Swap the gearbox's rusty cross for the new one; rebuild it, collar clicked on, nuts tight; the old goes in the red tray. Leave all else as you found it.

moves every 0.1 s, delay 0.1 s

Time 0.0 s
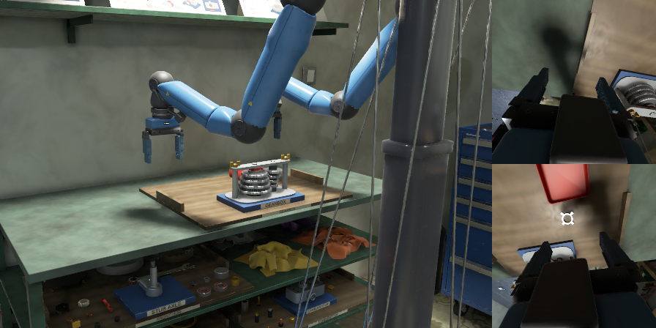C513 R520576687500600500582500557094e582539642 L438580609500600500582500557094e503546570

hold
R500497500 L500497500
R500491500e500491500 L500491500e500491500
R500482500e500482500 L500483500e500482500
R501476499e500478500 L501476500e500478500
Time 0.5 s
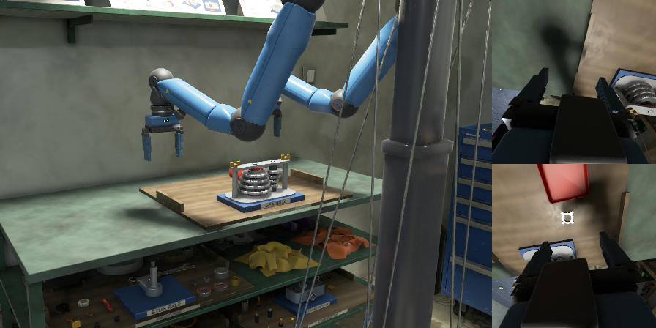C513 R520573687500600500582500557094e582537642 L438577609500600500582500557094e503545570

R501474499e499479500 L501473499e499479501
R500477500e499479500 L500476500e499479500
R500480500e500480500 L500480500e500480500
R500481500e500481500 L500482500e501481500
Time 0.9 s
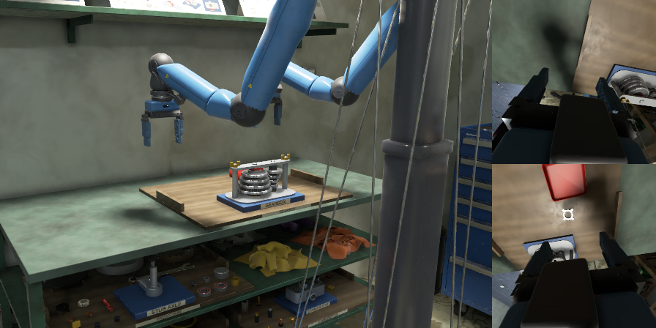C513 R520562687500600500582500557094e582527642 L438566609500600500582500557094e503535570

R500485500e501481499 L500485500e501481499
R500492500e501487499 L500492500e502487499
hold
hold
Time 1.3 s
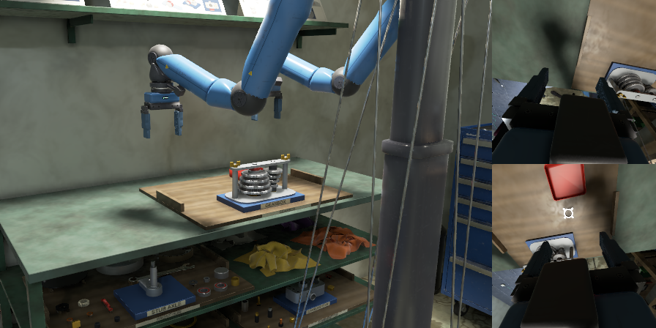C513 R520557687500600500582500557094e582520642 L438561609500600500582500557094e503527570

hold
L500499500
hold
B497504500
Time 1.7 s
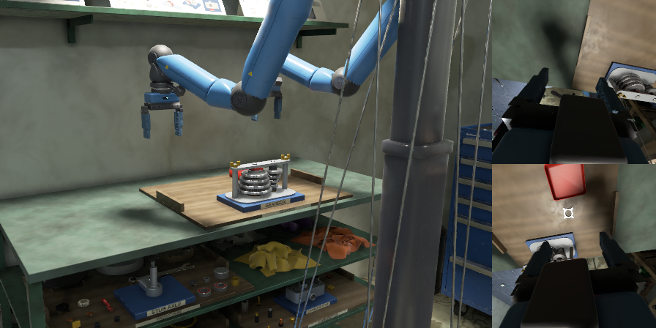C513 R520557687500600500582500557094e582520642 L438561609500600500582500557094e503528570

B490511500
B483519500
B478525500
B475529500
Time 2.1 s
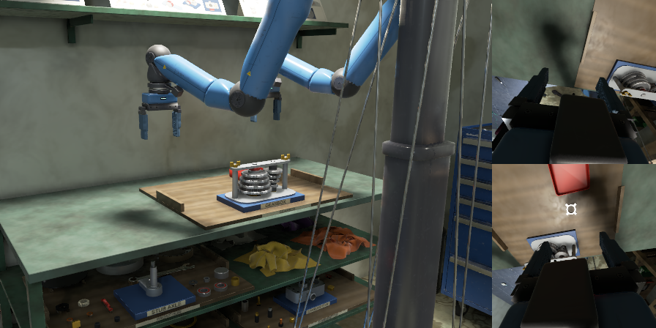C513 R519558681500600499582500557094e581520636 L437561603499600499582501557094e502528564

B475529500
B478525500
B484518500
B491510499
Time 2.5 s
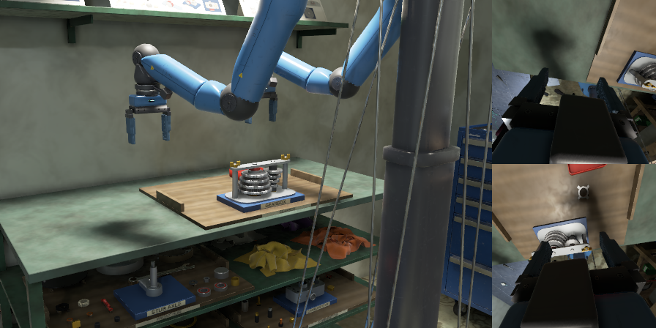C513 R514557662500600501582499557094e577520620 L432561584500600501582500557094e498528548

hold
hold
hold
hold
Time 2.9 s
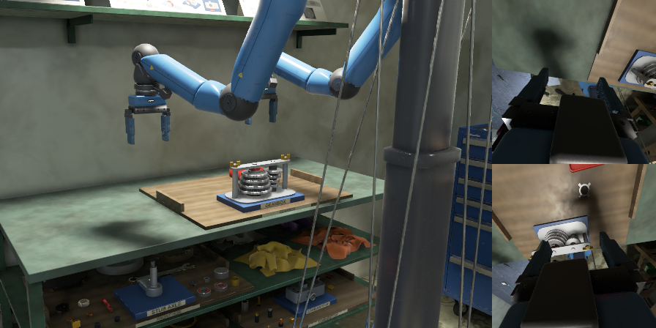C513 R514557662500600500582500557094e576520617 L432561584500600500582500557094e497528545

hold
hold
hold
hold
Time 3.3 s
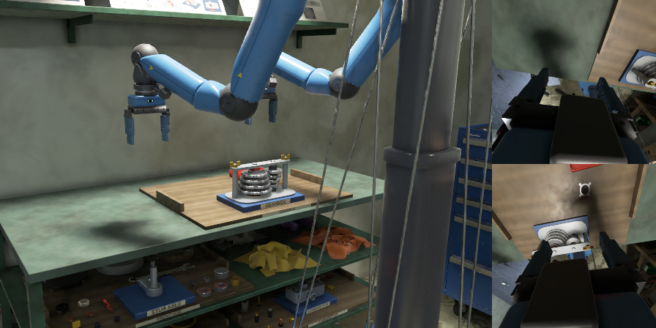C513 R514557662500600500582500557094e576520617 L432561584500600500582500557094e497528545

hold
hold
R505505496500511500500 L509502505500507500500
R511510491500523500500 L520506510500515500500
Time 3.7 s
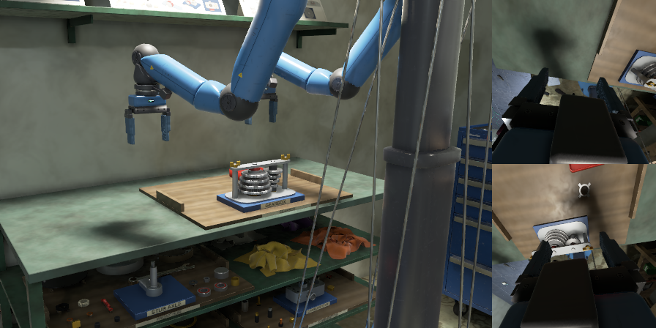C513 R514557663500600500582500557094e576520617 L432561585500600500582500557094e497528545

R515514488500530500500 L532509515500523500500
R517517488500534500460 L541510521500529500460
R519518488500536501460 L546512524500532500460
R519517488500536501460 L546513525500533500460
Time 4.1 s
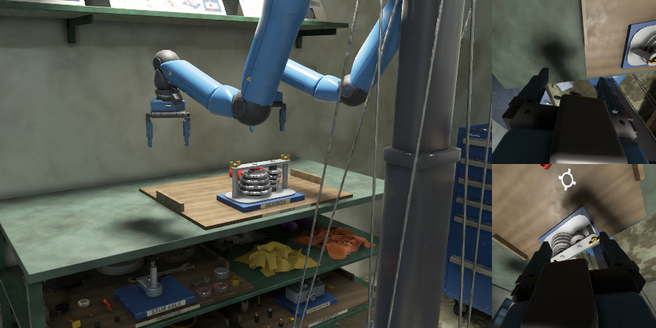C513 R521565657500600500600500510094e582525612 L448566593499600500598501520094e505530544

R517518488500536500500 L545513524500533499500
R516518488500536499462 L545514523501533499464
R517517487500536500500 L544514524501533499500
R517517487500536500500 L545513524500533500500
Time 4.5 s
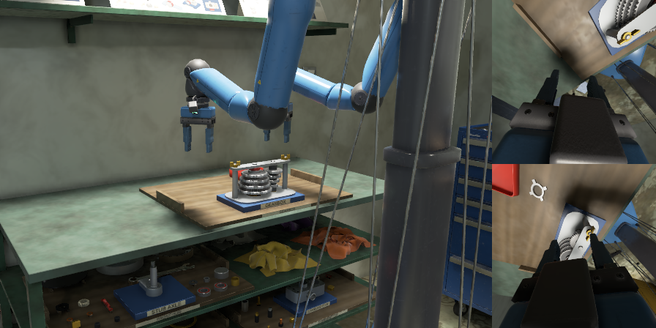C513 R529573652500600500589500455053e591529606 L468572604500600500595500469054e515533543

R517516489500534500500 L545513524500533500500
R515514490500529500500 L544513524501532499500
R509509494500517500500 L538512520501527499500
L530509516500521500500
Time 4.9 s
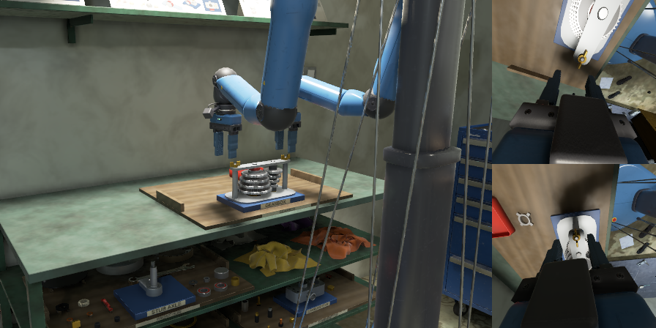C513 R536579647500600500559500419050e599533600 L488578614499600500568500427049e520533543

R499500500500501500500 L516505509500512499500
L504501503501504499500
hold
hold
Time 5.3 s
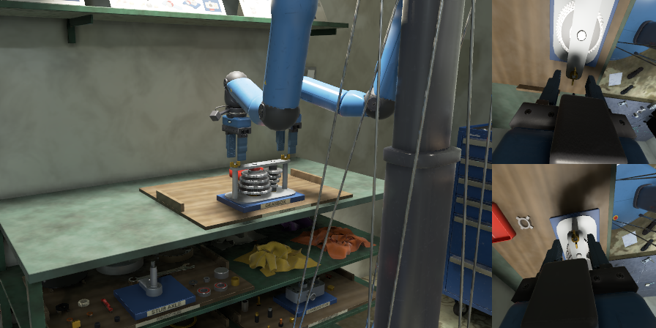C513 R536580647500600500557500418050e600533600 L494580618500600500556500417049e522533544

hold
hold
R500507499 L499503499500499500500
R500514498499500500500 L498506498
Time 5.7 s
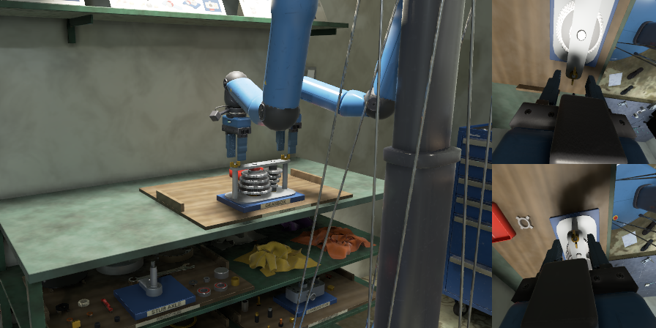C513 R536580647500600500557500418050e599533600 L494580617500600500556500417049e522533544

R500514498 L498509498500499500500
R500509499 L499511499
R500505499 L500509500
L501506500
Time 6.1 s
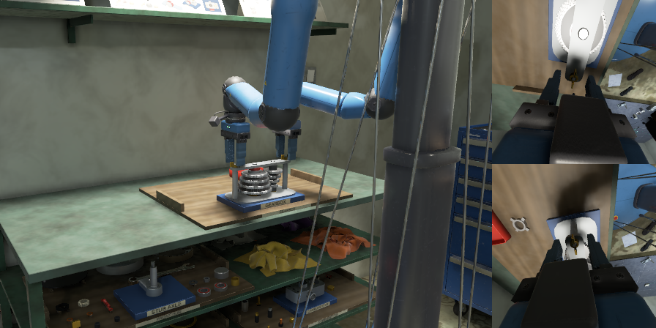C513 R536585646500600499557499418050e600533599 L493584617500600500557500418049e522534543

L501503500
L500501500
hold
R500499500500500500460 L500500500500500500460
R500499500500500500460 L500499500500500500460
R500500500500500500460 L500499500500500500460
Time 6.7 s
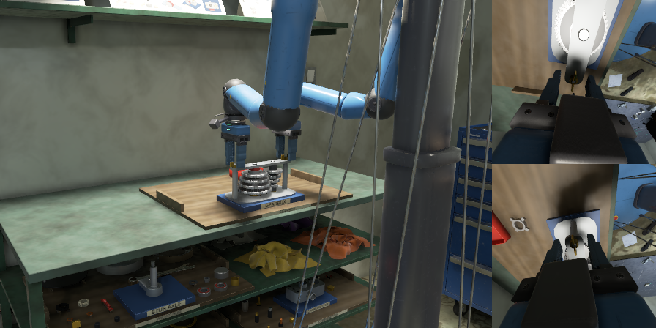C513 R536585646500600500557500418050e600533599 L493585617500600500557500418049e522534543

hold
R500500500500500500460 L500500499500500500462
R500499500500500500467
hold
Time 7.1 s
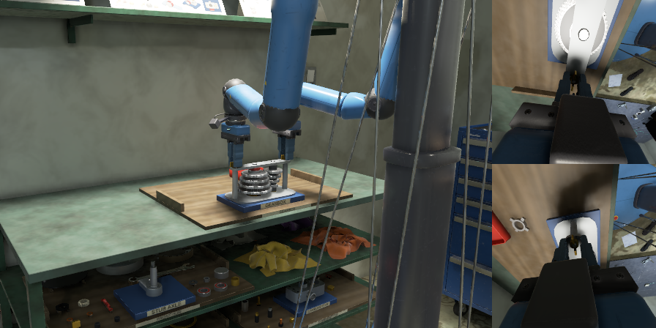C513 R536585646500600499557500418019e600533599 L493585617500600500557500418016e522534543

hold
R500499500500488500500 L500500500500488500500
R500499500500466500500 L500500500500466500500
R501499500500451500500 L500500500499451500500
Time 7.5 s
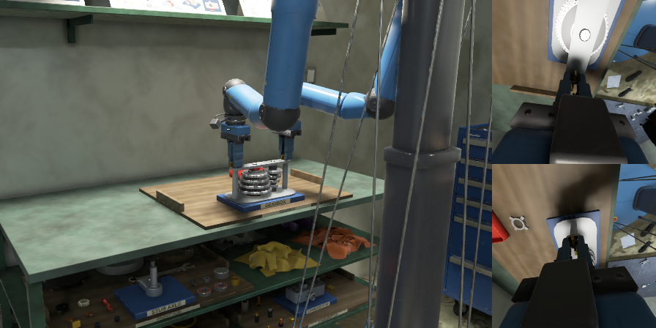C513 R536585646500600499563500423016e600533599 L493585617500600500563500423016e522534543

R501499499500447500500 L500500500499447500500
R501499499500452500500 L500500499500452500500
R501499499500462500500 L500500499500462500500
R501499499500476500530 L501500499500476500530
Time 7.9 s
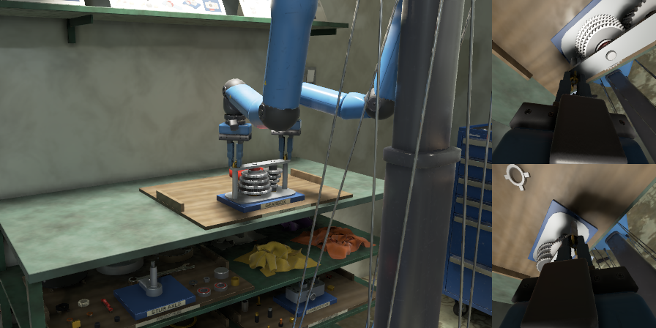C513 R536585646500600500599500487016e600533599 L493585617500600500599500487016e522534543

R501499499500490500500 L501500499500490500500
hold
hold
hold
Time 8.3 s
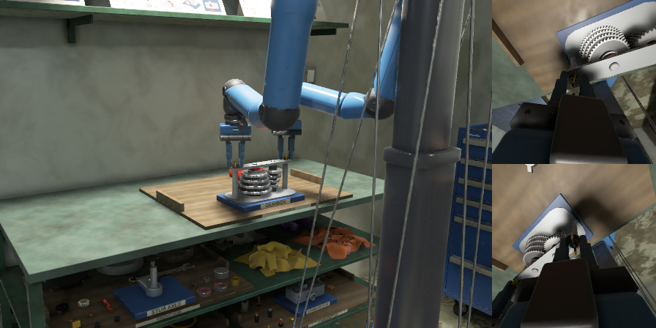C513 R536585646500600500600500509024e600533599 L493585617500600500600500509027e522534543

hold
hold
hold
R507495490 L507494490
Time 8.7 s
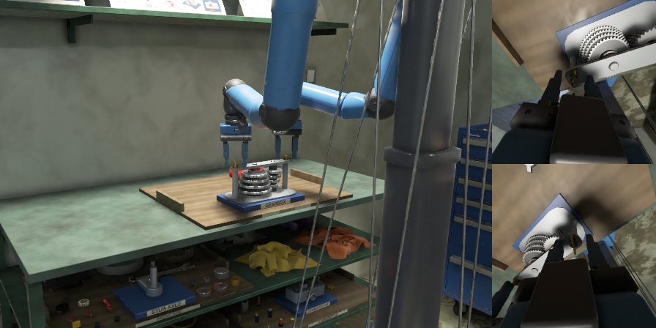C513 R536585646500600500600500508046e600533599 L494585617500600500600500509046e522534543

R515491481 L514490481
R519493482 L518493482
R519497488 L518497489
R518500499 L517499500
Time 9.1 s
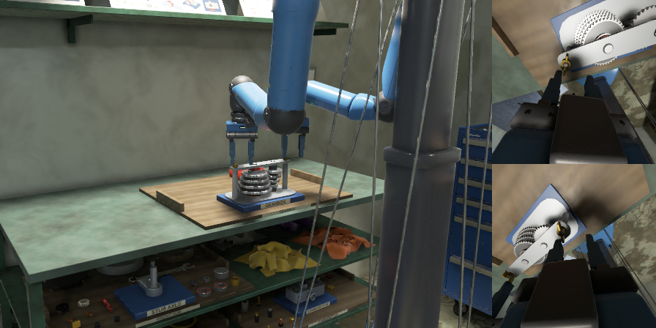C513 R542583640500600500600500508046e606534595 L499582611500600500600500509046e525535536

R516501509 L516500510
R512500519 L512501518
R507500525 L507500524
R500500526 L500500526
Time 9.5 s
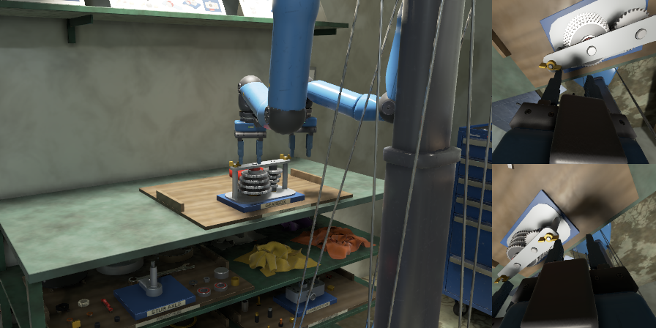C513 R548583644500600499600500509046e609535593 L505583615500600500600500509046e525535538

R493500525 L493499525
R487500518 L487500518
R483500510 L482500510
R481499499 L481499500
